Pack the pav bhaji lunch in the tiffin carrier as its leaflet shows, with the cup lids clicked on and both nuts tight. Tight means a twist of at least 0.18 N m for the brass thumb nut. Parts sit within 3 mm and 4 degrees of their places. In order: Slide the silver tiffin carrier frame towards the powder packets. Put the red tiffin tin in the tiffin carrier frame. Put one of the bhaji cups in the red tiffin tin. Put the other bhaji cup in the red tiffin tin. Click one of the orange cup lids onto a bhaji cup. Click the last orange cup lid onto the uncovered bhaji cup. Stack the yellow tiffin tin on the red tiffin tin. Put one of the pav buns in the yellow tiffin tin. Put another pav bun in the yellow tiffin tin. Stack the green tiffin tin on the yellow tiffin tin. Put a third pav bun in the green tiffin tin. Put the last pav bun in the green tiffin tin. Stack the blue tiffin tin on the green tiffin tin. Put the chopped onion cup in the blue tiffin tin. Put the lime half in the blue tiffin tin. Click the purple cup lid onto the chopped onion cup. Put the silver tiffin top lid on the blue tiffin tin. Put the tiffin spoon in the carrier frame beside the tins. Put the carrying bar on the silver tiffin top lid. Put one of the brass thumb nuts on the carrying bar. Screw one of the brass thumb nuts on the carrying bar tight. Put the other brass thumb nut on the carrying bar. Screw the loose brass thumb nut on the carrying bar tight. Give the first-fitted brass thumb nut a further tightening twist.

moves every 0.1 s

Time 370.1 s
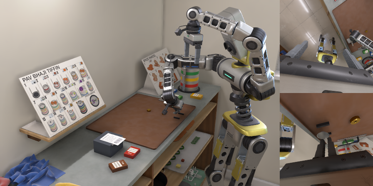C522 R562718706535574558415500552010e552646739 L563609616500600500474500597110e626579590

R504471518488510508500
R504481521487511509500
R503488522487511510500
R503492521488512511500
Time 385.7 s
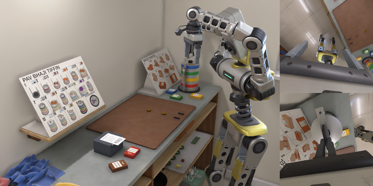C522 R598660831499600501578501438009e649611779 L563609616500600500474500597110e626579591

R500504500
R500505500
R500506500500500500500
hold
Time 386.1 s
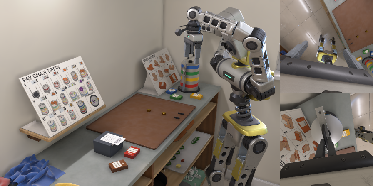C522 R598661830499600501578501438009e649612779 L563609616500600500474500597110e626579590

hold
hold
R501507501
R501512501
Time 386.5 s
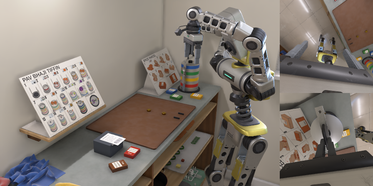C522 R597662830499600501579501438009e650612779 L563610616500600500474500597110e626579591

R502513502
R501509503
hold
hold
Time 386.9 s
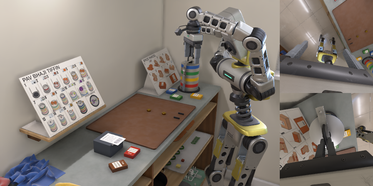C522 R598666831499600500578501438009e650614780 L563609616500600500474500597110e626579591

hold
hold
R501501501500500499521
hold
hold
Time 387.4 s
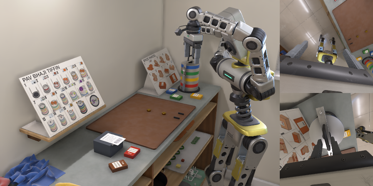C522 R598666831500600500578500438030e650614780 L563609616500600500474500597110e626579591

hold
hold
hold
hold
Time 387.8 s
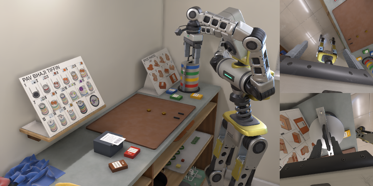C522 R598667831500600501578500438030e650613780 L563609616500600500474500597110e626579591

R498486496
R495474489500498500512
R488477475501496500500
R481487461500495500500e506493494
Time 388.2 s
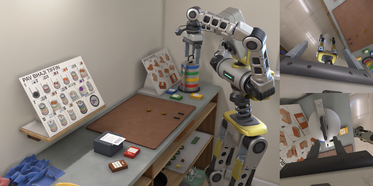C522 R595659825500600501580501440042e650610778 L563609616500600500474500597110e626579591

R478493456500495500500e506500498
R477498455499494500500e504508503
R477502454499493500500e500511506
R477506454500493500500e496506505
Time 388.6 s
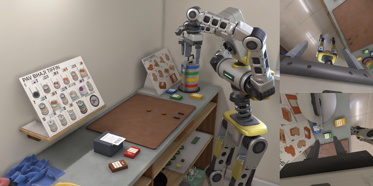C522 R584658803500600501586500449042e652612778 L563609616500600500474500597110e626579590

R477510455500494501500
R477515456499494501500
R478520457499494500500
R479523459499494500500
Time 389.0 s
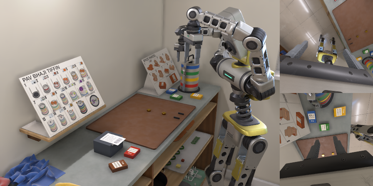C522 R574665783500600502590501457042e647612780 L563609616500600500474500597110e626579590

R480526461499493500500
R481528461499493500500
R481529462499494500500
R481529462500494500500
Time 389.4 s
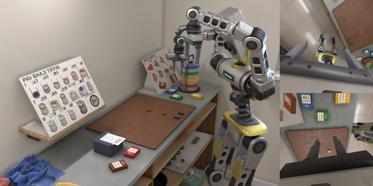C522 R566676768500600501594500466042e636614784 L563609616500600500474500597110e626579590

R481529462500494500500
R481528462499494500500
R481528462499494501500
R481529462500494501500
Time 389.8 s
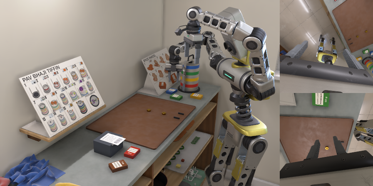C522 R557690749500600501597500476042e618622789 L563609616500600500474500597110e626579590

R481529462500494500500
R480528462500494500500
R480528463500494500500
R481529462499494500500e460571479
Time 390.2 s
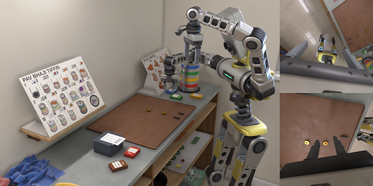C522 R548703732501600500599499484042e597651787 L563609616500600500474500597110e626579590

R481529461499493501500e466557473
R482527463500493501500e470545470
R487522471500495500500
R490515480500497500500
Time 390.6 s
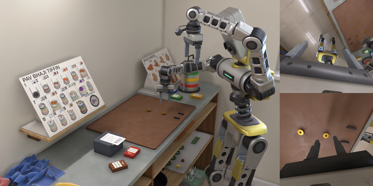C522 R542713719501600501600499492042e584672776 L563609616500600500474500597110e626579590

R495507489
R499502496
R500500500
hold
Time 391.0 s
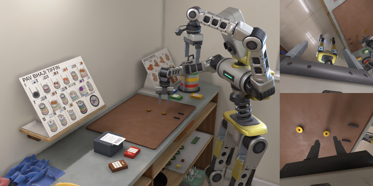C522 R540715716500600501600500493042e582674773 L563609616500600500474500597110e626579590

hold
hold
R500511500
R500523500
R501529500
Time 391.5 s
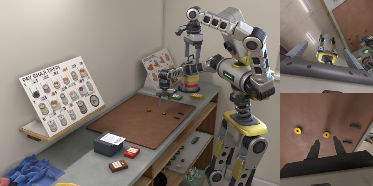C522 R540720716500600500600500494042e583675773 L563609616500600500474500597110e626579590

R500529500500500501500
R500522500
R500515500
R500510500
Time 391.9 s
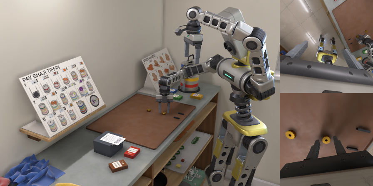C522 R540730716500600500600500494042e585678773 L563609616500600500474500597110e626579590

R500507500
R500504500
hold
hold
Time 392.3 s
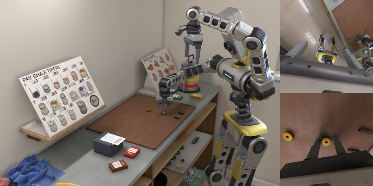C522 R540732716500600500600500494042e585679773 L563609616500600500474500597110e626579590

R500500500500500500460
R500500500500500500460
R500500500500500500473
hold
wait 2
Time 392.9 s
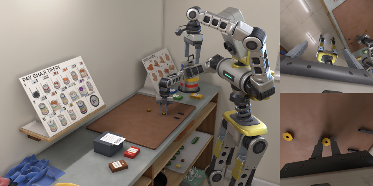C522 R540732716500600500600500494024e585679773 L563609616500600500474500597110e626579590

R500484500500499500500
R501466502500498500500
R504455508500493500500
R507452514500486499500
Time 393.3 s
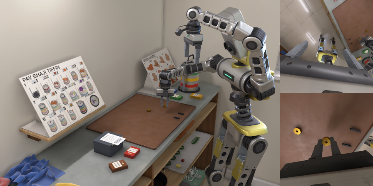C522 R542717719499600500600501502024e585674775 L563609616500600500474500597110e626579590

R511455523500478499500
R514461531500471500500
R516466535500467500500
R517469536500465499500
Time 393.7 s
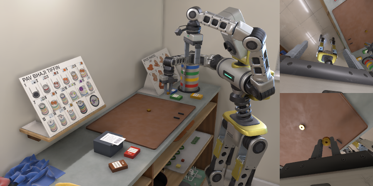C522 R547701730499600500592501539024e593657785 L563609616500600500474500597110e626579590

R517470536500465499500
R517470536500465500500e544432508
R517469537500465500500
R517469537500466500500
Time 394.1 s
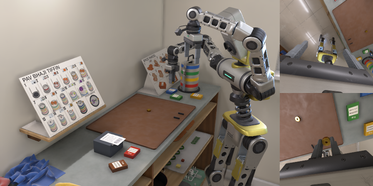C522 R556686748499600499553501585024e613628790 L563609616500600500474500597110e626579590

R516470537501465500500
R516471537501465500500
R517472537501465499500
R518474538501465499500
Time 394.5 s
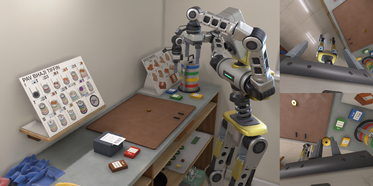C522 R563673765499600500503501600024e630619787 L563609616500600500474500597110e626579591

R518479539501465500500
R518483540500464500500
R519487542501464499500
R520491543501465499500
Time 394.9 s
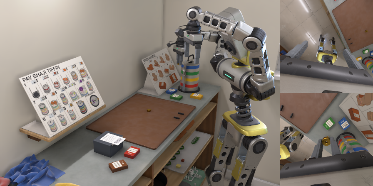C522 R570667781500600499457501590024e642621786 L563609616500600500474500597110e626579590

R520496544501465500500
R520499545501465500500
R520501545501465500500
R520501544501466500500
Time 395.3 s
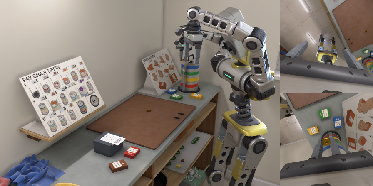C522 R581666803500600498414500551024e649625785 L563609616500600500474500597110e626579590

R516501536502473500500
R511501525502481500500
R505501513501489499500
R501500504
